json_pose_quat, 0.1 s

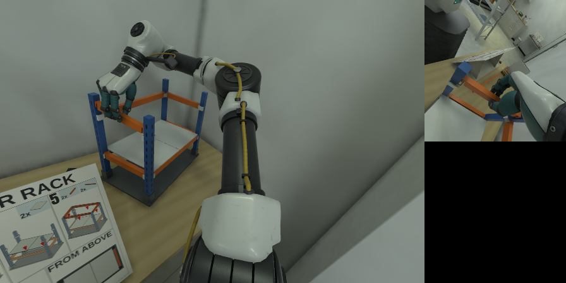R 433 -479 310, 8 1 -100, 15 99 2, 9, tips 15 35 124, 24 59 125, 6 59 125, -10 40 58, -21 38 54. Base. Head -76 29. Camera 114 -94 555, 10 -84 -53, -95 -24 20
{"arm": {"position": [0.433, -0.479, 0.310], "rotation": [0.039, 0.075, 0.996, 0.007], "gripper": 0.009, "thumb": [0.015, 0.035, 0.124], "index": [0.024, 0.059, 0.125], "middle": [0.006, 0.059, 0.125], "ring": [-0.010, 0.040, 0.058], "little": [-0.021, 0.038, 0.054]}, "base": [0.000, 0.000, 0.000], "head": [-1.334, 0.513]}

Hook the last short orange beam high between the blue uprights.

{"arm": {"position": [0.431, -0.479, 0.304], "rotation": [0.025, 0.075, 0.997, 0.007], "gripper": 0.000, "thumb": [0.017, 0.054, 0.116], "index": [0.022, 0.049, 0.122], "middle": [0.005, 0.049, 0.121], "little": [-0.020, 0.038, 0.055]}}
